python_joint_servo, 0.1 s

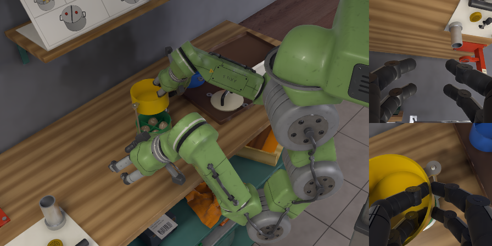R joints -31 -8 66 60 111 114 -72, 587 -49 174, 56 -27 -79, -53 -84 -9, 0, tips 18 -6 146, 18 6 145, -18 6 146, -18 -6 146. L joints 39 -15 33 139 150 147 16, 421 322 276, 75 1 -67, -2 100 0, 35, tips 18 26 147, 18 -26 146, -18 -26 146, -18 26 146. Torso joints 740. Base. Camera -103 784 997, 45 -59 -67, -83 -56 -6
right.servo_j([-0.532, -0.143, 1.146, 1.052, 1.939, 1.997, -1.255])
right.gripper.move(0.000)
right.move_thumb(0.018, -0.006, 0.146)
right.move_index(0.018, 0.006, 0.145)
right.move_middle(-0.018, 0.006, 0.146)
right.move_ring(-0.018, -0.006, 0.146)
left.servo_j([0.672, -0.269, 0.577, 2.432, 2.619, 2.567, 0.274])
left.gripper.move(0.035)
left.move_thumb(0.018, 0.026, 0.147)
left.move_index(0.018, -0.026, 0.146)
left.move_middle(-0.018, -0.026, 0.146)
left.move_ring(-0.018, 0.026, 0.146)
torso.move(0.740)
base.move(0.000, 0.000, 0.000)

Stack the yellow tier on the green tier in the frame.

right.servo_j([-0.532, -0.149, 1.114, 1.061, 1.959, 1.961, -1.222])
right.move_thumb(0.018, 0.019, 0.130)
right.move_index(0.018, -0.028, 0.122)
right.move_middle(-0.018, -0.029, 0.121)
right.move_ring(-0.018, 0.029, 0.121)
left.gripper.move(0.036)
left.move_index(0.018, -0.026, 0.147)
left.move_middle(-0.018, -0.026, 0.147)
left.move_ring(-0.018, 0.026, 0.147)
